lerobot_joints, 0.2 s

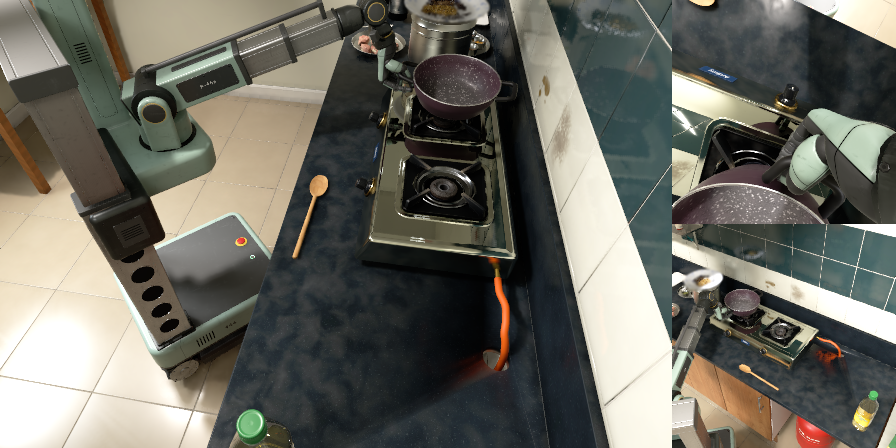R joints 22 105 114 114 -15 -84 -143, 669 -341 1006, 46 -76 -45, -22 40 -89, 0, tips 15 39 120, 19 50 123, 6 45 62, -10 43 55. Torso joints 520. Camera -180 -1164 1698, 39 55 -74, 81 -58 0
{"j1.pos": 21.6, "j2.pos": 105.3, "j3.pos": 113.9, "j4.pos": 113.9, "j5.pos": -14.8, "j6.pos": -83.9, "j7.pos": -143.5, "grip.pos": 0, "thumb_x.pos": 14.7, "thumb_y.pos": 38.6, "thumb_z.pos": 120.3, "index_x.pos": 18.8, "index_y.pos": 49.8, "index_z.pos": 123.3, "middle_x.pos": 6.4, "middle_y.pos": 45.2, "middle_z.pos": 62.4, "ring_x.pos": -10.3, "ring_y.pos": 43.2, "ring_z.pos": 55.5, "t1.pos": 520.5}

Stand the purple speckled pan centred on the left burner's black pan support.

{"j1.pos": 19.9, "j2.pos": 104.6, "j3.pos": 107.7, "j4.pos": 107.8, "j5.pos": -22.2, "j6.pos": -79.3, "j7.pos": -140.4, "grip.pos": 0, "thumb_x.pos": 15.7, "thumb_y.pos": 45.6, "thumb_z.pos": 117.3, "index_x.pos": 20.8, "index_y.pos": 40.8, "index_z.pos": 118.3, "middle_x.pos": 6.4, "middle_y.pos": 44.2, "middle_z.pos": 64.4, "ring_x.pos": -10.3, "ring_y.pos": 42.2, "ring_z.pos": 57.5, "t1.pos": 520.6}
